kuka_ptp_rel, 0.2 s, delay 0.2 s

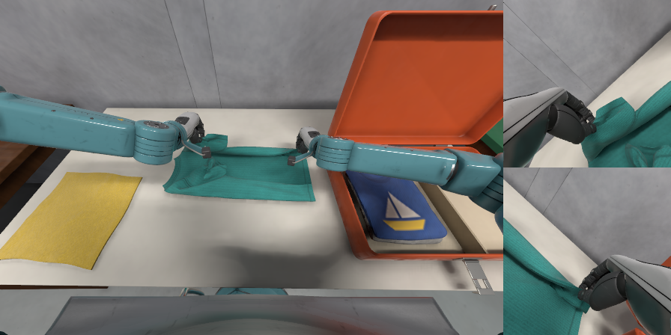R joints 79 45 -91 115 15 -71 87, 571 -171 47, 27 0 -96, 96 -3 27, 0, tips 17 44 122, 22 57 126, 5 52 123. L joints 114 42 -123 125 23 -69 107, 558 166 114, 33 0 -94, -94 0 -33, 0, tips 16 -43 123, 22 -56 125, 5 -52 124. Torso joints 228. Base. Head 0 54. Camera 174 0 491, 58 0 -81, 0 -100 0

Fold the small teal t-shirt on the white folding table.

R: PTP_REL {A1 -1.04, A2 0.50, A3 -0.32, A4 1.06, A5 -2.82, A6 -0.45, A7 1.21}
L: PTP_REL {A1 -2.21, A2 -0.04, A3 -0.83, A4 2.10, A5 -4.28, A6 -3.41, A7 1.72}
